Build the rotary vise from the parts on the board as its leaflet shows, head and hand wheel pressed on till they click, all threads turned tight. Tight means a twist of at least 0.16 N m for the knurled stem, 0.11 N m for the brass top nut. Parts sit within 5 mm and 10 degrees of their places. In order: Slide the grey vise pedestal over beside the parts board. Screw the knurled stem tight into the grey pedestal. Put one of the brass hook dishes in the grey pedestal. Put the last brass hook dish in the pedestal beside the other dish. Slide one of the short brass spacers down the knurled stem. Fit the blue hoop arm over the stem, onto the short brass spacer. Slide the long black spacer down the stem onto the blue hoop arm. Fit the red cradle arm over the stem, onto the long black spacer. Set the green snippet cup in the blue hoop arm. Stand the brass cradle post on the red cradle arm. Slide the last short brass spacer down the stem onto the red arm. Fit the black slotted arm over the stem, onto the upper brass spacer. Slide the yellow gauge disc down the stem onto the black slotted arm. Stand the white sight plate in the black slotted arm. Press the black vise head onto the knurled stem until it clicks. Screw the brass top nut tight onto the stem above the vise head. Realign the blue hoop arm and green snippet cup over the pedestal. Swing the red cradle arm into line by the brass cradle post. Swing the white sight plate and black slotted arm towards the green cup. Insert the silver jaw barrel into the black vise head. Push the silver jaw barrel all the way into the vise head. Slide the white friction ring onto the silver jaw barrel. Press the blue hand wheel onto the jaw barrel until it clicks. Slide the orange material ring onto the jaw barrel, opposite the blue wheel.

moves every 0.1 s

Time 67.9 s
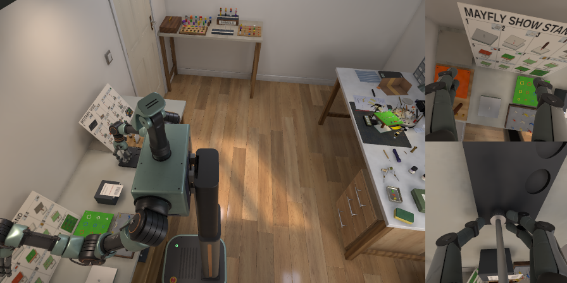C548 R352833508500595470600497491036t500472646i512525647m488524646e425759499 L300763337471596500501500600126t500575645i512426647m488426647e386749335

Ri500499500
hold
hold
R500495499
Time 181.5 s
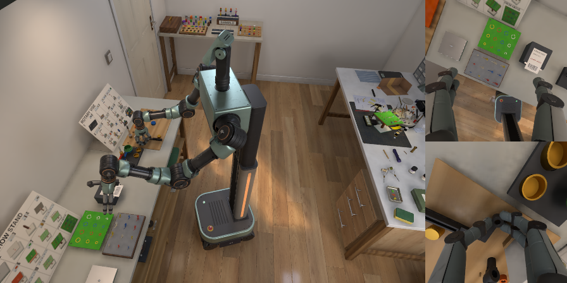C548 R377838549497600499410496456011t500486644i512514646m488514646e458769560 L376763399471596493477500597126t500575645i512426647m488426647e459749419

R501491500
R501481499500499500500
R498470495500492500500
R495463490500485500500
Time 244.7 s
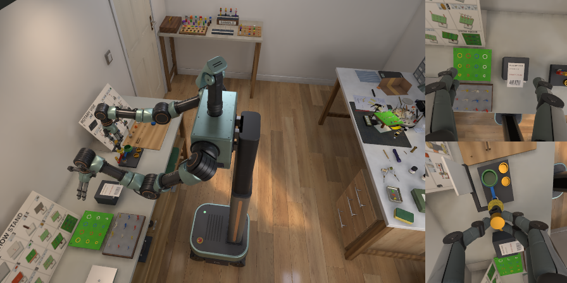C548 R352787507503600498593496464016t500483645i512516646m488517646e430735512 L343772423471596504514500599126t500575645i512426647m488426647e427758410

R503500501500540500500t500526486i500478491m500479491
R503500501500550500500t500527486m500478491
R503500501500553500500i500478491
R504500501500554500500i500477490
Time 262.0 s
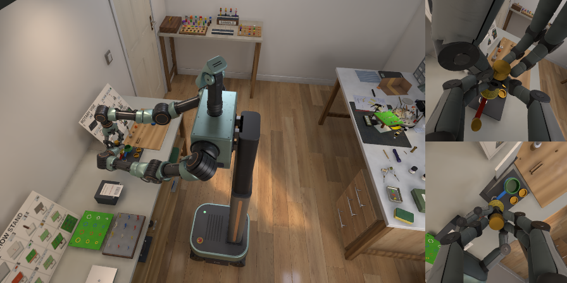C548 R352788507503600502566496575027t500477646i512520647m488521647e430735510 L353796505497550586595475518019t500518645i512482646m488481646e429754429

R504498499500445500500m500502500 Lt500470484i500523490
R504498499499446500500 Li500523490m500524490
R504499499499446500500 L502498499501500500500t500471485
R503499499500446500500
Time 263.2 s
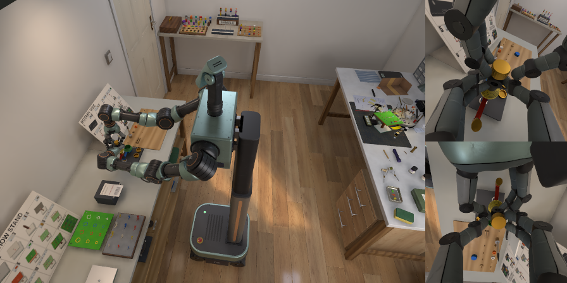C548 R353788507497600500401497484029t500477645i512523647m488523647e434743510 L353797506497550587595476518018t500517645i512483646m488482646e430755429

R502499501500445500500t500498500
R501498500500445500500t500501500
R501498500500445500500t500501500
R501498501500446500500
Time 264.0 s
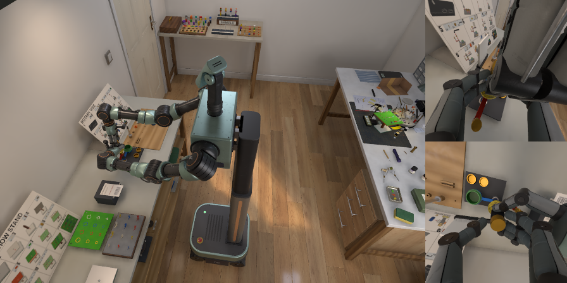C548 R353788508501600497522497403030t500476646i512523647m488523647e432739512 L353797506497550587595476517018t500517645i512483646m488482646e430755429

R501499500500469500500
R503500500500483500500
hold
hold
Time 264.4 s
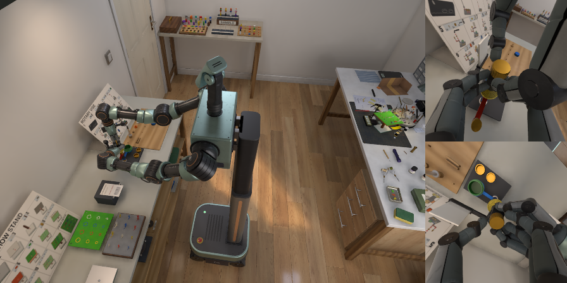C548 R352788507501600497549497413030t500476646i512523646m488523647e431738512 L353797506497550587595476518018t500517645i512483646m488482646e430755429

hold
Rt500504500i500496500m500496500
Rt500505500i500496500m500495500
R503501501500502500500t500505500i500496500m500495500
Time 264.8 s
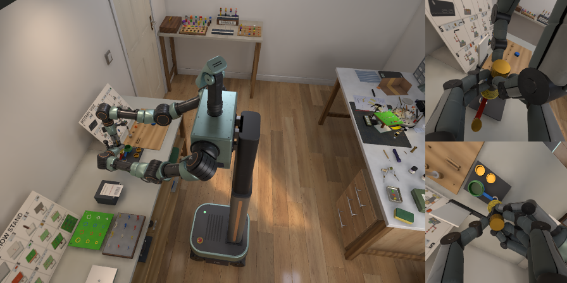C548 R352788508502600497549496413023t500479646i512519646m488520647e431738512 L353797506497550587595476518018t500517645i512483646m488482646e430755429

R503500500500504500500t500505500i500496501m500495500
R503499500500512500500t500505500i500496501m500499500 Lt500472485i500524489
R503499500501523500500t500501500i500496501
R503499500501538500500t500511495i500494497m500490496
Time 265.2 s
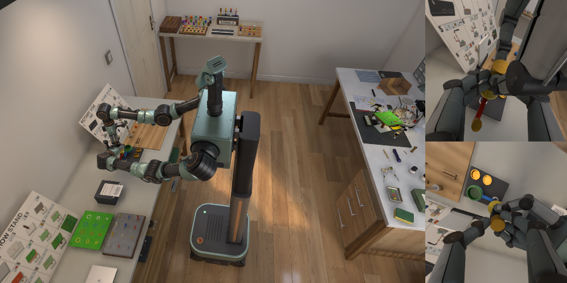C548 R353788508501600497524497403018t500482646i512515647m488520647e432739512 L353797506497550587595476517018t500517645i512483646m488482646e429755429

R503499499500548500500t500520490i500488494m500481492
R502499500500552501500t500518492i500490495m500481493
R502498500500554501500i500491496
R503498500500555500500t500520491i500488495m500478492
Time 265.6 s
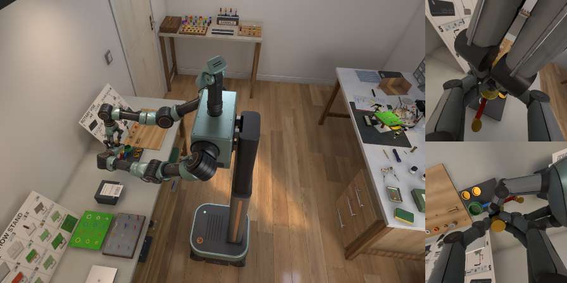C548 R353789507498600497449497414015t500484644i512513645m488519647e433742511 L353797506497550587595476517018t500517645i512483646m488482646e429754429

R502498500501555500500t500523489i500486494m500476490
R502498500501554500500t500523488i500485493m500475489
R502498500500554500500
R502498501500555500500t500522489i500486494m500475490
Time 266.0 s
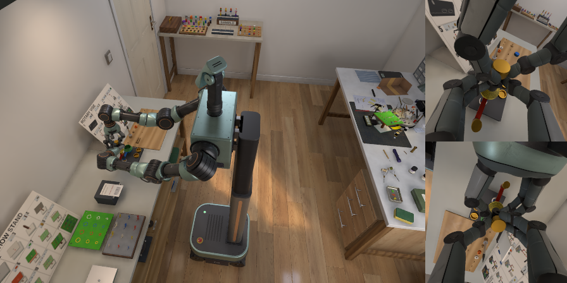C548 R353789507497600499403497477014t500485644i512513645m488520647e434743510 L353797506497550587595476517018t500517645i512483646m488482646e429754429

R503498501501555500500
R503498501501555500500
R503498501501555500500
R503498501500555500500
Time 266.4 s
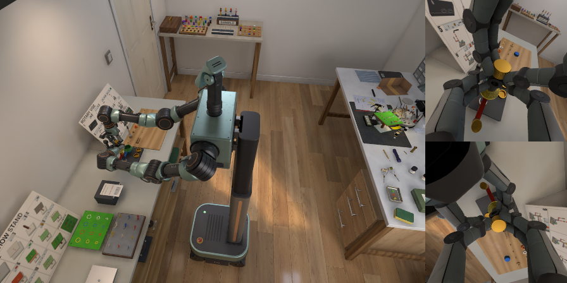C548 R353789506498600502417497556014t500485644i512513645m488520647e434742509 L353797506497550587595476517018t500518645i512483646m488482646e430755429

R503498501500555500500
R504498501500554500500t500520490
R504498501500554499500
R504498501500555499500
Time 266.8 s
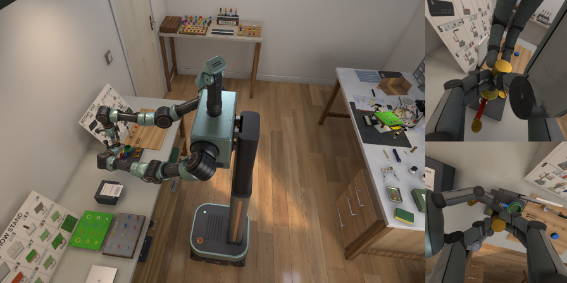C548 R352789507500600503483497599014t500485644i512513645m488519647e432740509 L353797506497550587596476517018t500518645i512484646m488482646e430755429

R504499501500554499500
R504498500500555500500
R504498500500555500500
R504498500500554499500i500489495m500477490
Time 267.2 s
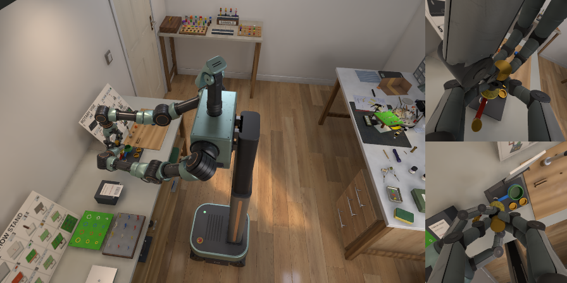C548 R352789507502600503560496580013t500484645i512511645m488519647e431736510 L353797505497550587596476517018t500518645i512484646m488482646e430755429

R504499500500553499500
R505499499500544500500i500494497
R505498498500531500500i500499499m500476490
R505498497500516500500i500503501
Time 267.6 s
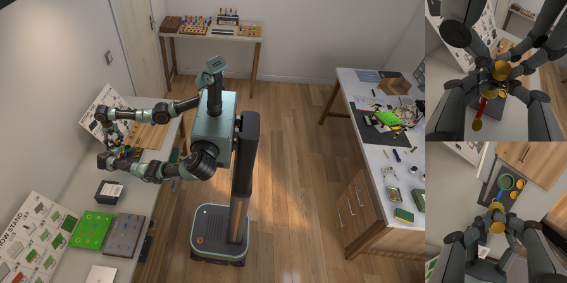C548 R351789508504600502594496535009t500485644i512504642m488520647e430734511 L353797505497550587596476517018t500518645i512484646m488482646e430755429

R505498496499506500500t500520491i500504502m500475489
hold
hold
R506497493t500510496i500502501m500487496 L502498500t500484494i500512495m500512496
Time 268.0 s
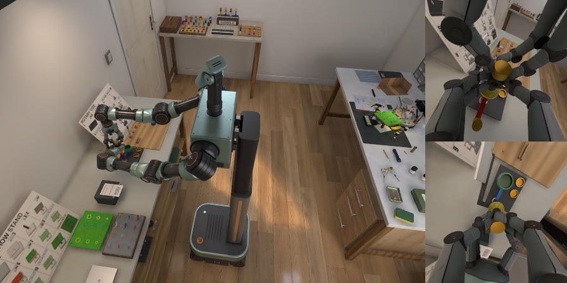C548 R351789508503600501594497533010t500485644i512505643m488520647e430735511 L353797505497550587596476517018t500518645i512484646m488482646e430755429

R506495491499500499500t500500499i500500499m500500501 L502499500500498498500t500501500i500501500m500501500
Rt500499500i500501500m500502500 Lt500501500i500499500m500499500
R506496491t500498500i500503500m500502500 Lt500502500i500497500m500497500
Rt500497500i500505500m500503499 Lt500502500i500495500m500496500
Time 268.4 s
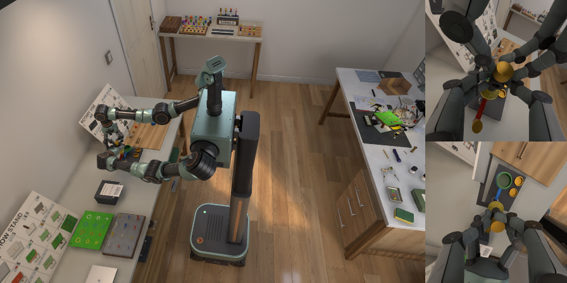C548 R352788507504600501595496532015t500482645i512505642m488522647e430735511 L352797505497550586595475518024t500522645i512482646m488479646e430755429

R506495493t500494500i500513502m500505499 Lt500504499i500492500m500494500
R505489494t500493500i500518503m500506499 Lt500505500i500493501m500494501
R504482495500498500500i500520504 L504497497t500505500m500494501
R503482499500490499500t500498501i500514503m500502500 L503494491t500503500m500498500
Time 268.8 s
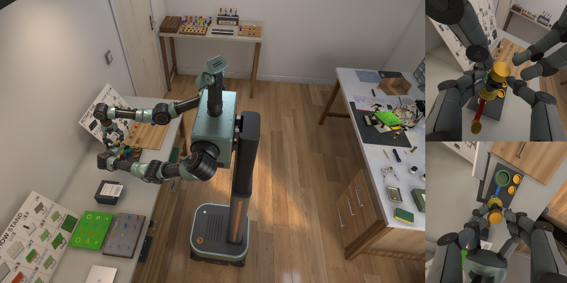C548 R353783506504600501594496535033t500475645i512524646m488527646e430735510 L353796505497550587595474518036t500528645i512475647m488473647e430755429

R502488502500481498500i500504501m500497500 L502491484t500501500
R502493504501473498500i500498500 L502487476499499502500t500499500i500499500m500501500
R503494504502468498500 L501486468498498504500m500501500
R504495504502466498500 L496489457495495510500
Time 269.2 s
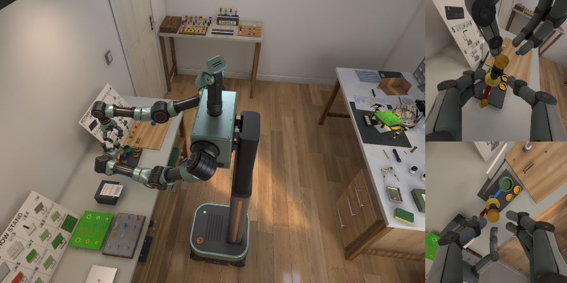C548 R353780507507600504571492570032t500475646i512525646m488524646e429731510 L352791493492552585595480522036t500527645i512474647m488474647e434762424

R504495504502466498500 L490494448491492516500
R504496503502467498500 L486499445488489519500
R504497504503467499500 L484501445485488521500
R504498505503466499500 L483504445483488521500
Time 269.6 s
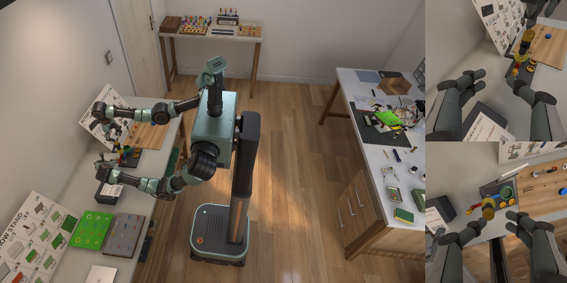C548 R354779509505599511527488595032t500475646i512524646m488524646e429733509 L345791468462560570592514538036t500527645i512474647m488474647e443771415

R504497505503466499500 L483505448484488520500
R504497505503466500500 L484505453485489517500
R503497504503467500500 L486504459487491513500
R503497504503466500500 L489502469490494510500
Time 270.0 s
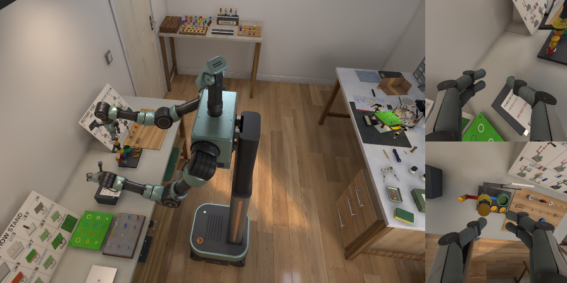C548 R354778511499599516477484596032t500475646i512524646m488524646e432739507 L337794448439561550579542544036t500527645i512474647m488474647e449776408

R503497505503466501500 L493502480494496506500
R504498506503466502500 L497500491497497503500
R504498506503466502500
R504497506503466502500 L502499501
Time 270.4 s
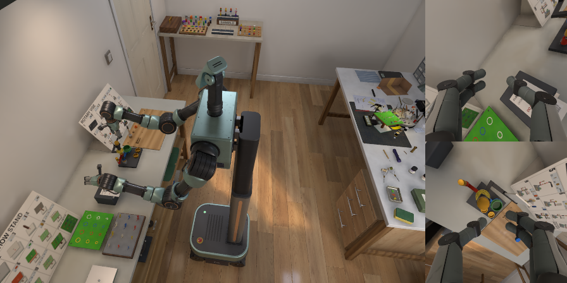C548 R355778513487598517434479572032t500475646i512524646m488524646e437747505 L335794444435561546576547545036t500527645i512474647m488474647e450777407

R504497506502466502500
R504498506502467502500 L501499500
R503498506502467503500
R503497506501469503500
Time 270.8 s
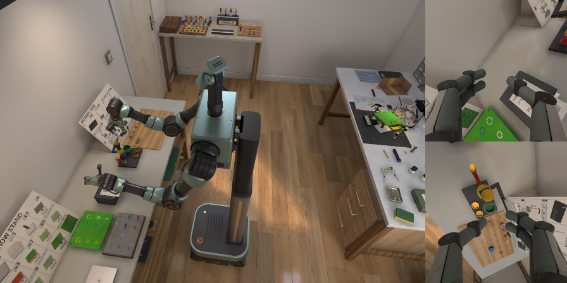C548 R355777516476597510409474531032t500475646i512524646m488524646e441754506 L335794444435561546576547545036t500527645i512474647m488474647e450777407

R503497506501474502500
R503498505501480502500
R502498503500487501500
R502499501500493500500
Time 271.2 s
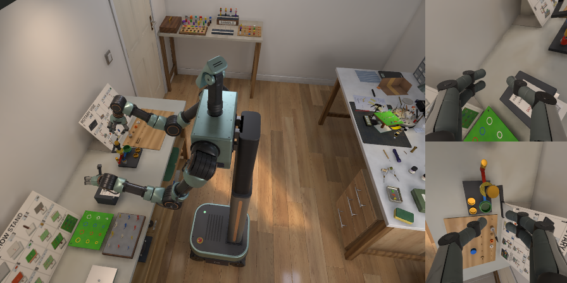C548 R356776517472596504404472506032t500475646i512524646m488524646e443757509 L335794445435561546576547545036t500527645i512474647m488474647e450777407

R501499500
hold
hold
B501499500
B508495501
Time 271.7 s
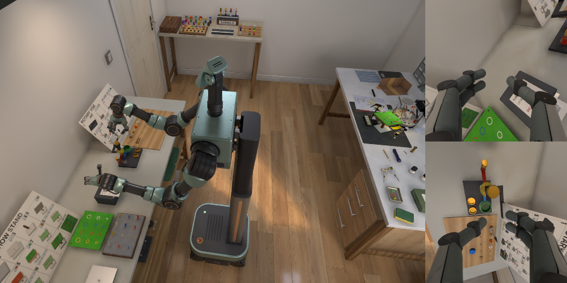C548 R356776517472596504404472505032t500475646i512524646m488524646e443757510 L335794444435561546576547545036t500527645i512474647m488474647e450777407

B521487502
B531480502
R495503506499500500500 B534478502
L497501505499500500500 B528482502
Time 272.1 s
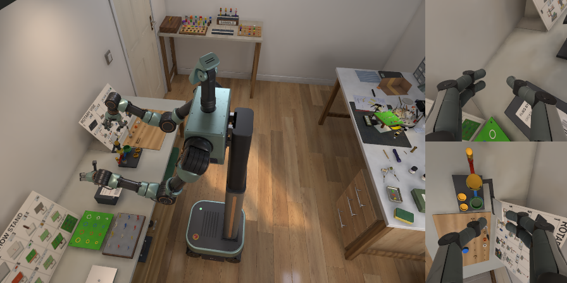C548 R345777525472596504404472505032t500475646i512524646m488524646e432756519 L325795452435561546576547546036t500527645i512474647m488474647e440776415

R503498500 B517489501
hold
hold
hold
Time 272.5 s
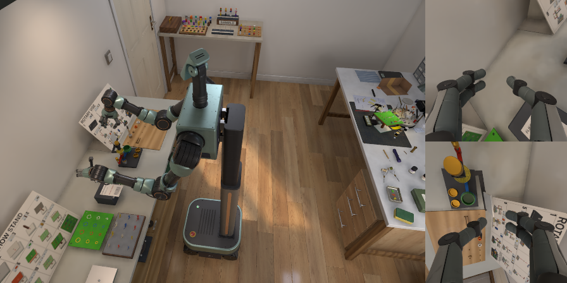C548 R342776528472596503404472505032t500475646i512524646m488524646e429757521 L321794456434560545575548545036t500527645i512474647m488474647e437777418

hold
hold
hold
hold
